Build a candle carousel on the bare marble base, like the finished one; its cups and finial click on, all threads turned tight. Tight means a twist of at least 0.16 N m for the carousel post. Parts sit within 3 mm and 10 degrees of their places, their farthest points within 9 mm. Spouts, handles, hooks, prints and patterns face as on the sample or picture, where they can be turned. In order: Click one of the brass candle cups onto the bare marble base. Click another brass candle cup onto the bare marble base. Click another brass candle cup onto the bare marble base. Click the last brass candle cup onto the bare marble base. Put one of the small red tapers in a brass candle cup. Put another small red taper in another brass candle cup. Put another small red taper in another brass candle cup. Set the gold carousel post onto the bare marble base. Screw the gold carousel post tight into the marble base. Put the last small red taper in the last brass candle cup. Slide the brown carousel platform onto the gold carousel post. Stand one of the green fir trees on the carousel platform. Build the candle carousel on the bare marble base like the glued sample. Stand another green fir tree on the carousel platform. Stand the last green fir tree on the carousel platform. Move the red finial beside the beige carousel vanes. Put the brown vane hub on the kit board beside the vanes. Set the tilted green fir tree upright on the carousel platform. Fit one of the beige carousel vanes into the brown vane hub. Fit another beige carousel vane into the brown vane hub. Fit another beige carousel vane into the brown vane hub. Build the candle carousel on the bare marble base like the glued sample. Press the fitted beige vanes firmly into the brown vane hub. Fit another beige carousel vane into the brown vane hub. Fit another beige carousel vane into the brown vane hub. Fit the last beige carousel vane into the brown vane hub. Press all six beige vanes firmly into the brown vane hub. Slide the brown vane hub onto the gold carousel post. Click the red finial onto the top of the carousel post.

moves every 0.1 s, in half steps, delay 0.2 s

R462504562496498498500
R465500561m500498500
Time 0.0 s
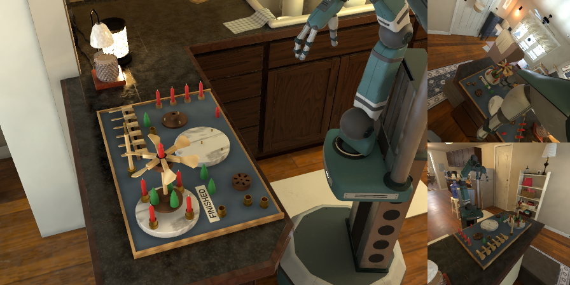C540 R570667551501600502415502447096t515488623i521606624m504606625e641683611

Ri498500500m500481499
R465500561i496500500m500456485
Ri495500500m501445462
Rm502460457
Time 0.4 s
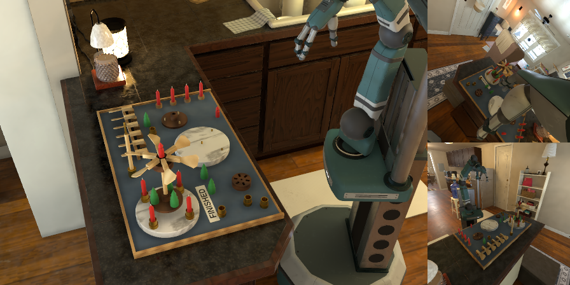C540 R571667551501600502415502447096t515488623i520606624m504593625e641683611

Ri498500500m502483469
Rm501496487
Rm500498493
Rm500500495
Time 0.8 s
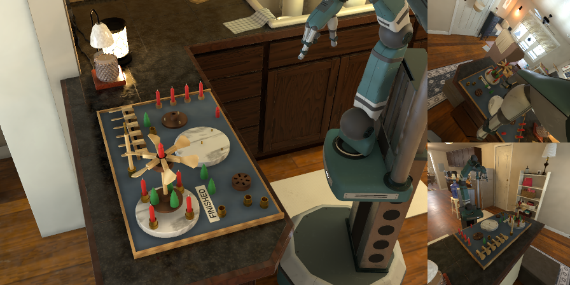C540 R570667551501600502415502448071t515488623i516605624m506544580e641683611

R465498561m500500497
R465490561e468480479
R465480561e468468479
R463470560e468458479
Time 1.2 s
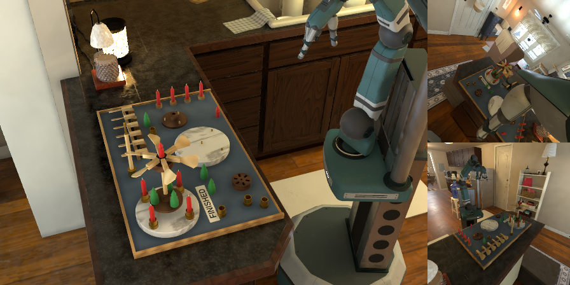C540 R571667551501600502415502448072t515488623i516605624m506544574e641683611

R462460562e465452476
R462452562e460448473
R461452561e456448471
R459460560e460448473
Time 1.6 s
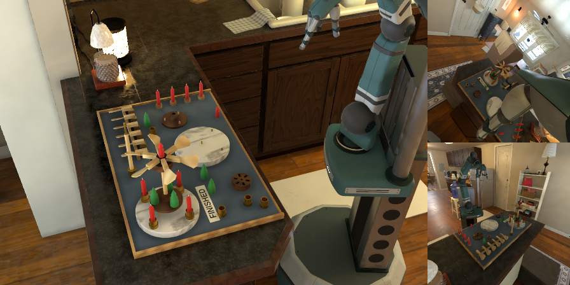C540 R571659551500600502415501448072t515488623i516605624m506544574e641677611

R461462561e464450478
R462462562e464450478
R460464563e464450478
R460462563e464450478
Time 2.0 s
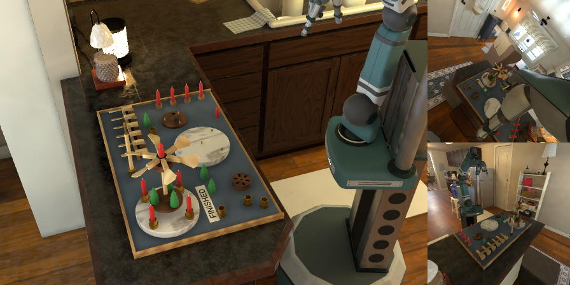C540 R571649551501600502415502448072t515488623i516605624m506544574e640668610

R461458563e462450477
R461460563e464450478
R461462563e464450478
R461464563e466450478
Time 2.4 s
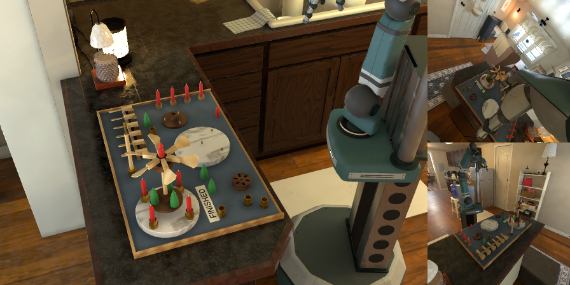C540 R571640551501600502415502448072t515488623i516605624m506544574e640659610

R461462565e464450478
R461460565e463450475
R461460565e462450477
R461460565e462450477
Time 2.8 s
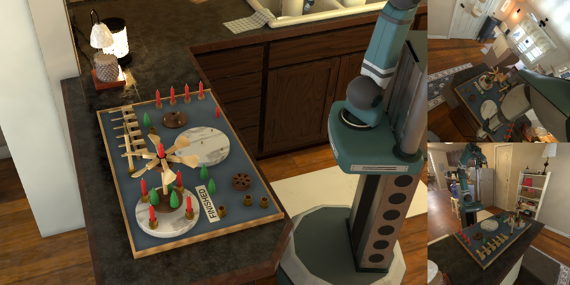C540 R571631550501600502415502448072t515488623i516605624m506544574e640650610

R460460567e462450477
R460464567e464450478
R460464567e464450478
R460462567e464450478
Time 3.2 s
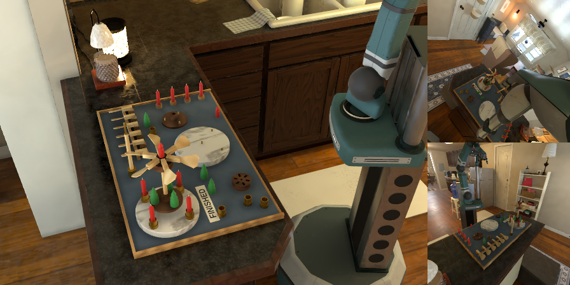C540 R571623550501600502415502448072t515488623i516605624m506544574e640641610

R460468567e470450480
R460478567e471458481
Re468474479
R464494572
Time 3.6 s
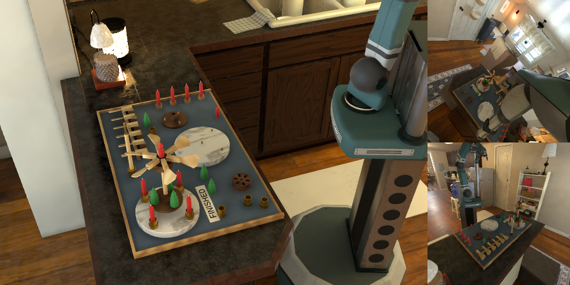C540 R571615550501600502415502448072t515488623i516605624m506544574e641633611

hold
hold
hold
R466494572
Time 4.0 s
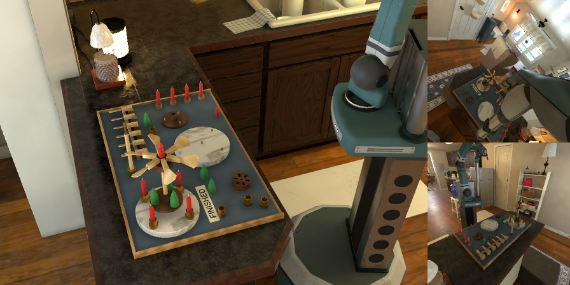C540 R570615550502600503415503448072t515488623i516605624m506544574e641630611

R466492572
R466484572e466480478
R464474572e468468479
R462466571e468456479
R462458571e464450478
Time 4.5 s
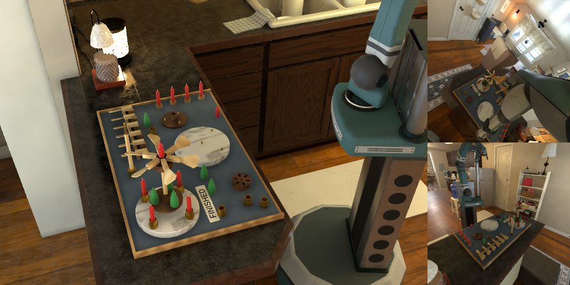C540 R571614550501600502415502448072t515488623i516605624m506544574e641630611

R464448572e459448475
R464446572e456448471
R461454570e458448472
R454464569e458448472
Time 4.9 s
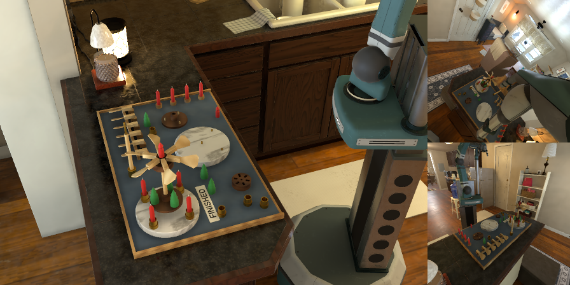C540 R571605550501600502415502448072t515488623i516605624m506544574e641622611

R452464568e458448472
R454460569e456448471
R456462570e459448475
R458460571e459448475
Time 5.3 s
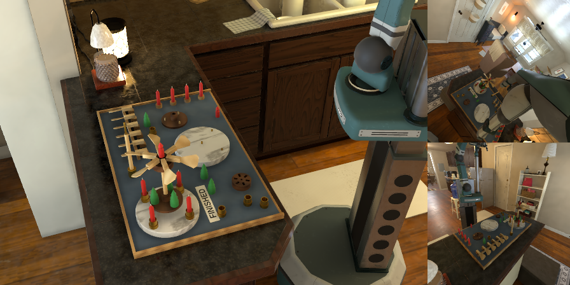C540 R571595550501600502415502448072t515488623i516605624m506544574e640613610

R458462571e461448476
R457460572e459448475
R457460572e458448472
R455462571e459448475
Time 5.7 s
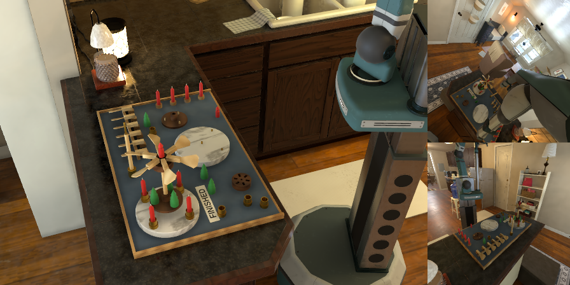C540 R572586550501600502415502448072t515488623i516605624m506544574e640604610

R455462571e459448475
R456458574e458448472
R456460574e457450474
R456462574e457450474
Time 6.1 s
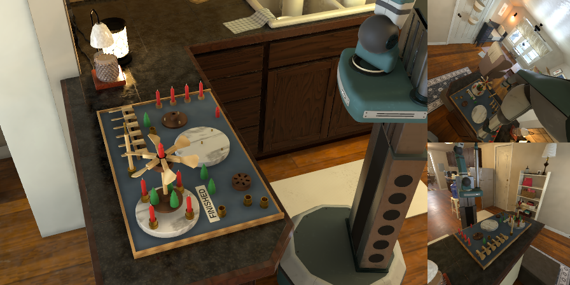C540 R571577549501600502415502448072t515488623i516605624m506544574e641595610

R454464573e459450475
R456462574e459448475
R456462574e459448475
R456468574e464450478
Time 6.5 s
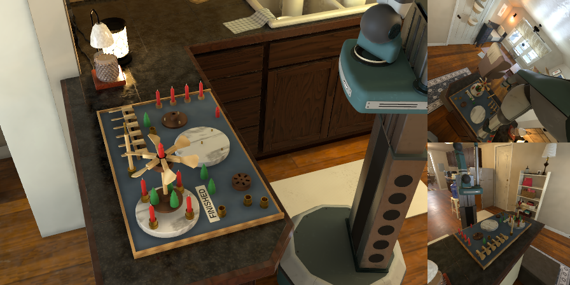C540 R572569549501600502415502448072t515488623i516605624m506544574e641586610

R455478576e468458479
R459484578e468472479
hold
R469490585
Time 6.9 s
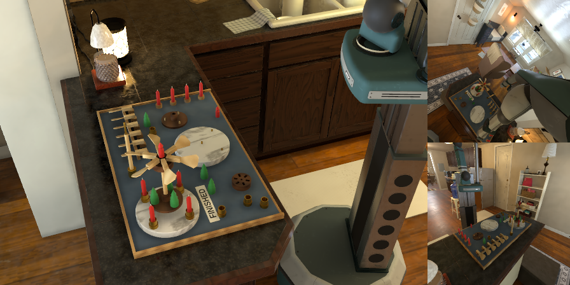C540 R570563548502600503415503448072t515488623i516605624m506544574e641578611

R469490585
hold
hold
B500500502
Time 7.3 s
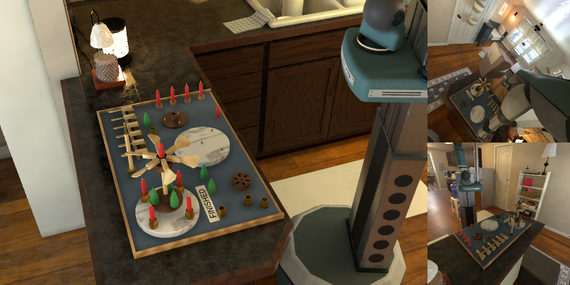C540 R570562548502600503415504448072t515488623i516605624m506544574e641577611

B500500509
B500500519
B500500530
B500500539
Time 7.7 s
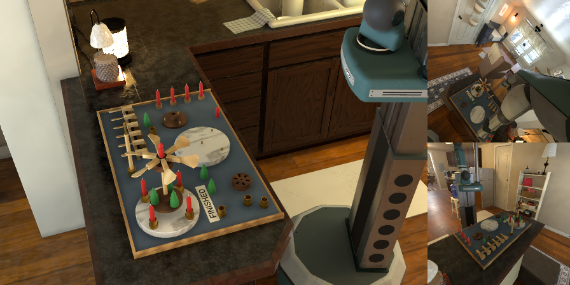C540 R571562548502600503416503446072t515488623i516605624m506544574e641577611

B500500548
R464506504 B500500555
R475510461504498497500 B500500561
B500500568
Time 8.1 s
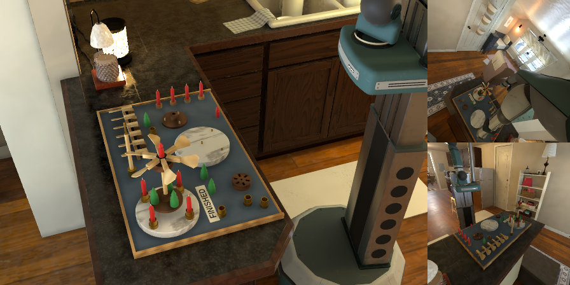C540 R574560555501600499423500436072t515488623i516605624m506544574e638577610

B500500573
B499500577
B499500579
B500500581
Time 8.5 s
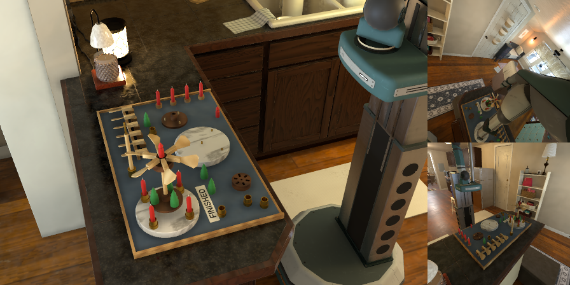C540 R586561532501600502439502421072t515488623i516606624m506544574e634576607

B501500582
B501500582
B500500581
B500500578
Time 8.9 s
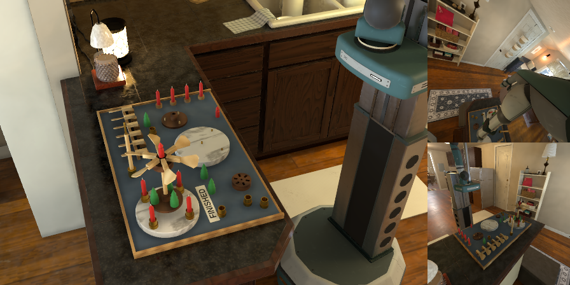C540 R600561526501600501459502409072t515488623i516606624m506544574e632576606

B499500577
B499500572
B499500564
B499500557
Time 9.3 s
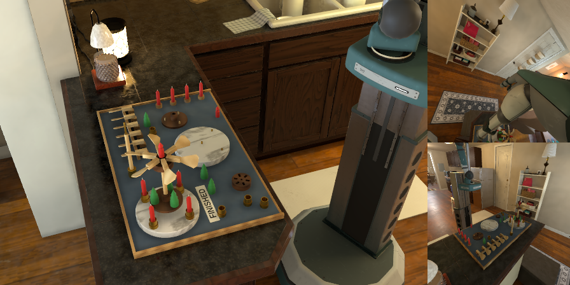C540 R627563509499600504481504402072t515488623i516606624m506544574e631577608

B500500548
B501500540
B501500531
B501500523
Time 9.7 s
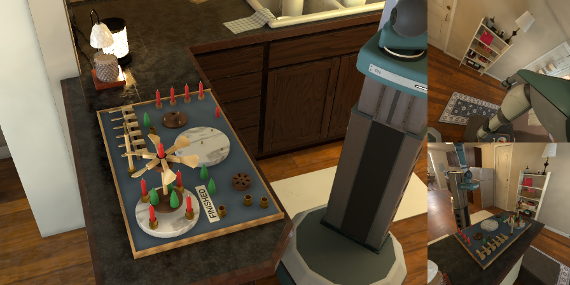C540 R645564511498600506496506400072t515488623i516606624m506544574e631577608

R414478537 B500500513
R412480532 B500500502
B503500489
B508500474
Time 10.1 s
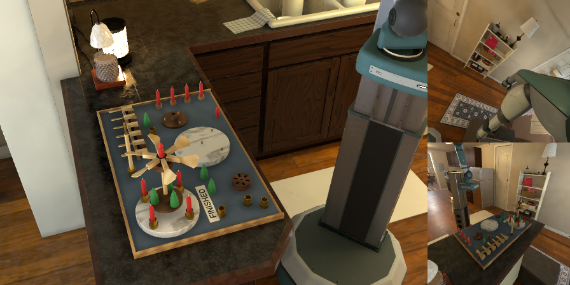C540 R649564512498600506502506400072t515488623i516606624m506544574e630577607

B513500460
B517499448
R377476539 B521499438
B524499431
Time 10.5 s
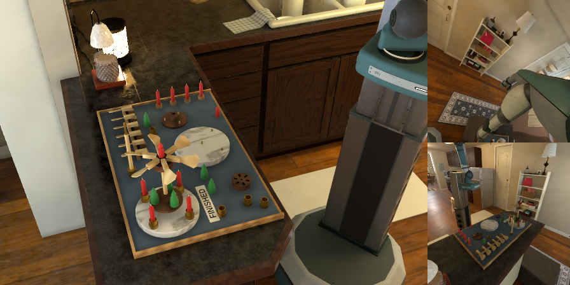C540 R642564508498600506493506400072t515488623i516606624m506544574e628577605

B525499427
B525498424
R436490515495498497500 B526498424
B525499429
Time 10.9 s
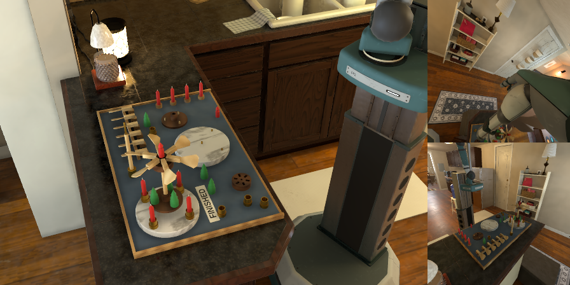C540 R609562509500600503474503404072t515488623i516606624m506544574e624577599

B523499436
B519499443
B516499454
R487498527 B511500468
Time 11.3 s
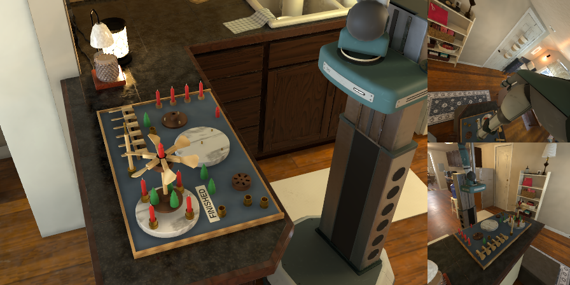C540 R581561509501600501455502411072t515488623i516606624m506544574e616576590

R482498540 B507500482
R478500536498498499500
R482500518
hold
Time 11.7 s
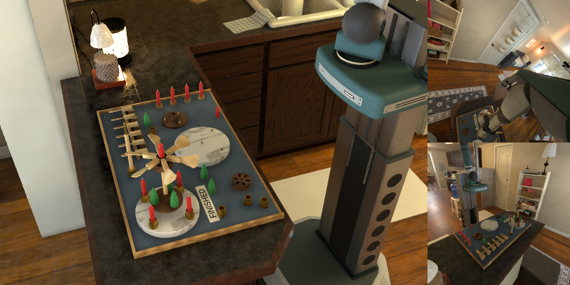C540 R572561511501600501447502415072t515488623i516606624m506544574e613576589

hold
hold
hold
R496498518
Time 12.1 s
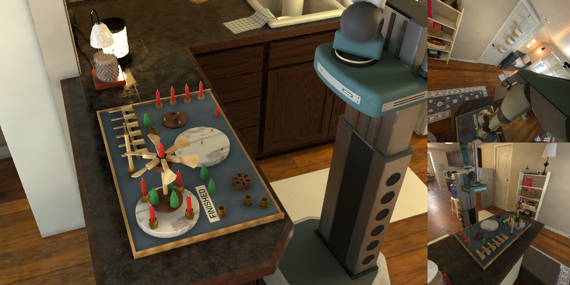C540 R571562510501600502448502414072t515488623i516606624m506544574e611576588

hold
hold
hold
R496498496
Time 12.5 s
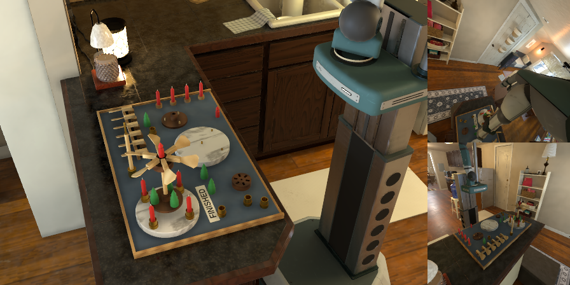C540 R570561512501600501448502414072t515488623i516606624m506544574e612576588

R490492493
R480486472
R471484447t500501500i500499500
R461488436
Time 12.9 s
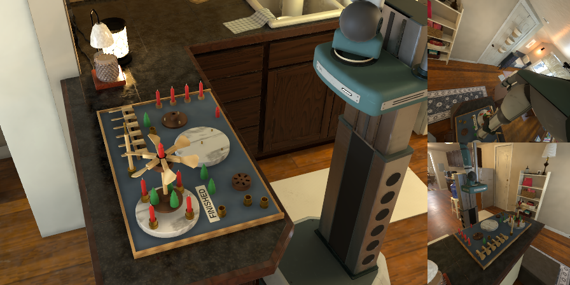C540 R569560510501600501448502414072t515488623i516606624m506544574e611576586

R454498439500502500500t500502501i500498501
R456522453500504500500t500501500i499500500
R459548466499506502500t500502501i500498501
R462574478497506501500
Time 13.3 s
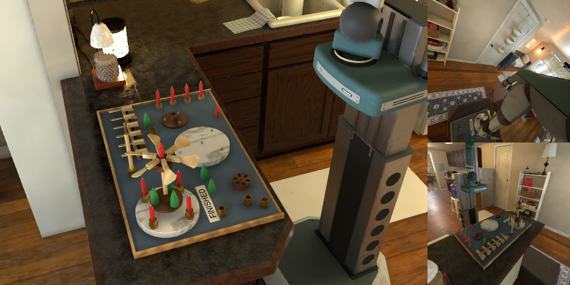C540 R561559497501600502447502415069t515489623i516604624m506544574e603575573

R463590488499508502500t500504501i500496501
R461600494499508502500
R461604494499508502500t500504500i500496500
R461604494499508502500t500510502i500490502m500500499
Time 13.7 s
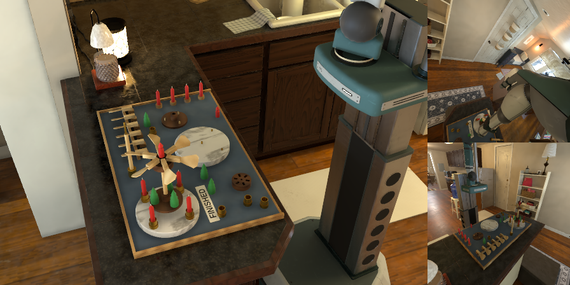C540 R553575493501600501443502418064t515493624i515601625m506544574e605575577

R462604495500508500500t500504500i500497500m500500499
R461604494500508500500t500512501i500488501m500500499
R461604494499506502500t500499499i500500499m500500501
R461604494499506502500t500503500i500497500m500500501
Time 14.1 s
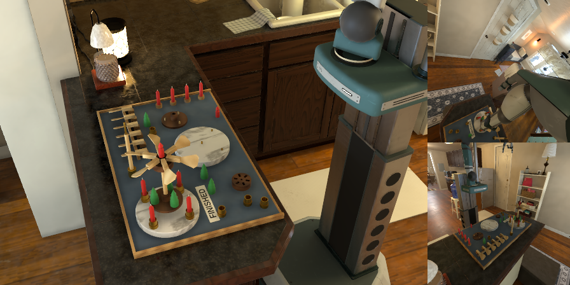C540 R545598491502600501439502421053t515500625i515593626m506544574e609575582

R461604494499506502500t501517500i501484500m500500497
R461602494499506502500t500503500i500497500m500500499
R461602494500506500500t501515499i501485499m500500498
R461604494500506500500t499492499i499509499m500500502
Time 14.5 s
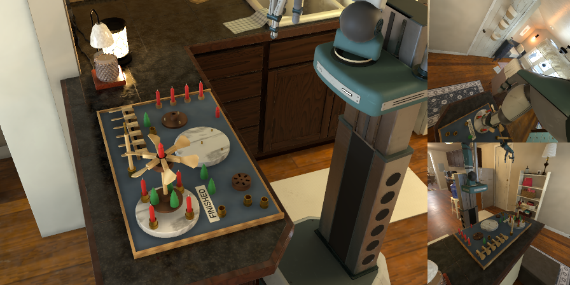C540 R536620489501600501435501424036t516511626i516581627m506544573e609575581

R461604494499506502500t499495499i499506499
R461604494499506502500
R461604494499506502500t500499499i500501499
R462604492t501509500i501491500m500500499
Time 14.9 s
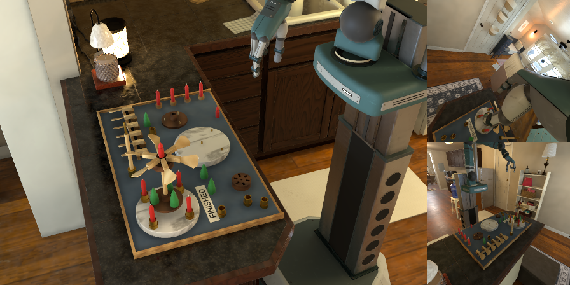C540 R528643487501600501432501427042t515508625i515586626m506544574e605575576

R462604492500504500500t500504500i500496500m500500501
R461602494500506500500t501513499i501487499m500500499
R462600495499506502500t500501500i499500500m500500501
R465596494499504502500t500499500i500502500
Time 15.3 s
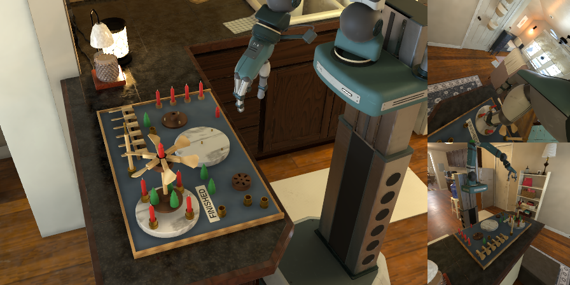C540 R520665485501600501429501429034t515513625i515581625m506544574e595575566

R469588495499504502500t499497500i499504500
R473570495
R481550497
R487530498500502500500
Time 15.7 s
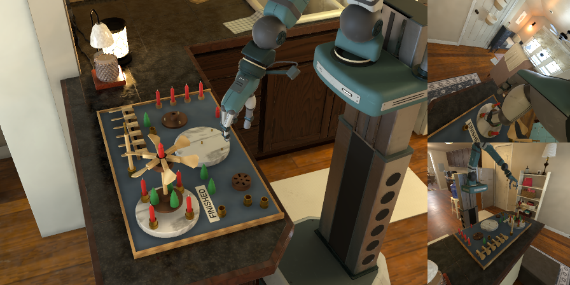C540 R513685484500600500427500431032t515514624i515580625m506544575e584579556

R493516501
hold
R499502502
hold
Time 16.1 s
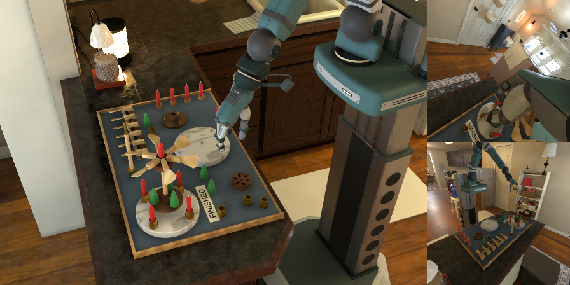C540 R511691483500600500427501432032t515515624i515580625m506544575e579582551

hold
R499502502i500499500
R499508502t500501500
R499526506
R497546510499502502500
R493570514499504502500t501507500i501493500m500500499
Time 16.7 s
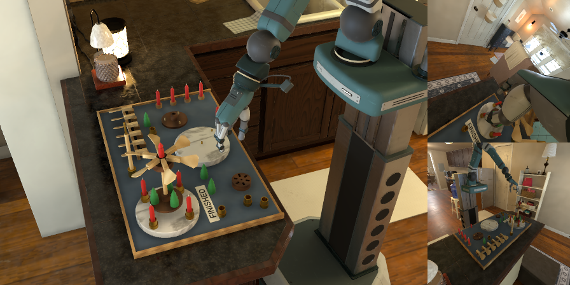C540 R511692483500600500426500432032t515515624i515579625m506544575e578582551

R489590517500504500500t500503500i500496500
R491602518500504500500t501512498i502488498m500500498
R490604520500504500500t500501500i500499500m500500501
R489606521500506500500t500506499i500493499m500500499
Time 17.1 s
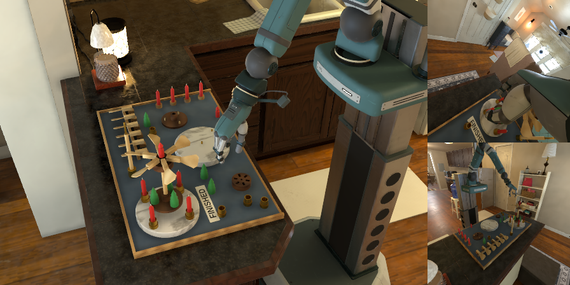C540 R509706486500600500425500434025t516519624i515575625m506544574e571586546

R490604520t499496501i499503501m500500501
R490604520499504502500t500504500i500496500m500500499
R490602520499504502500t500498501i500502501m500500501
R492598521499504502500t500506499i500494499m500500499
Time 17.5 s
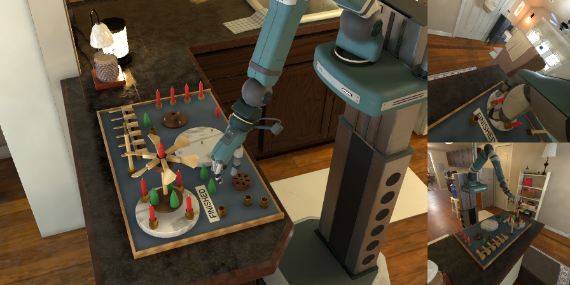C540 R507729490500600500423500436018t516524624i515570624m506543573e558598537

R491588518499504502500t500499500i500501500m500500501
R494570513500504500500
R496550509
R499532506
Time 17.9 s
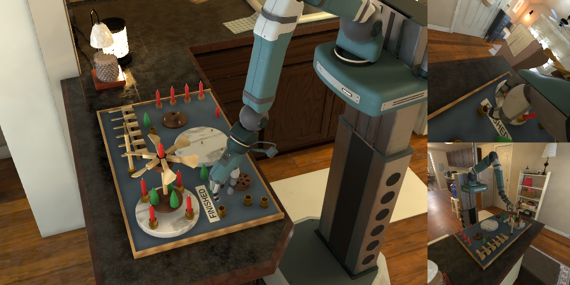C540 R506750494500600500421500439015t516526624i516568625m506543573e547613531

R499516502
R499506502
hold
hold
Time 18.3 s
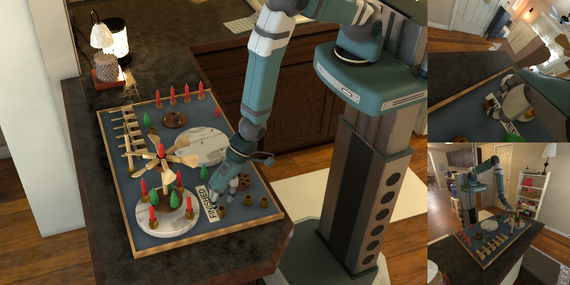C540 R505758495500600500420500439018t515524624i516570625m506543574e544620529

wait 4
R500504500
R500512500
R498520499
R498526499t500504500i500497500
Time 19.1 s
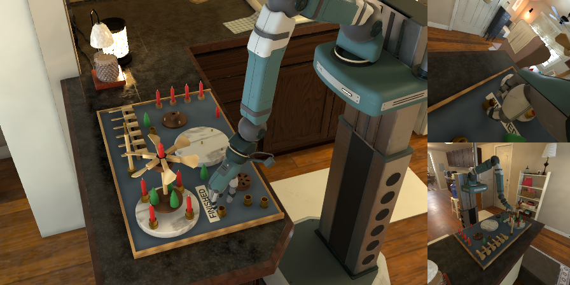C540 R505758495500600500420500439018t515524624i516570625m506543574e543620529

R499520497
R500512500
R500504500t499503500i499497500
Ri499497500
